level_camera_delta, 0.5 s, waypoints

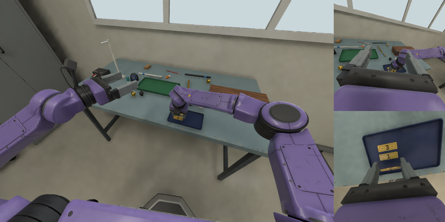R 75 522 453, 9 96 26, 95 0 -32, 59. L -151 224 362, 68 7 73, 73 -5 -68, 94. Base. Camera 572, 0 73 68, 100 0 0

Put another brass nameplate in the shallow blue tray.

R500528508482500506493 L500500501 B500500500
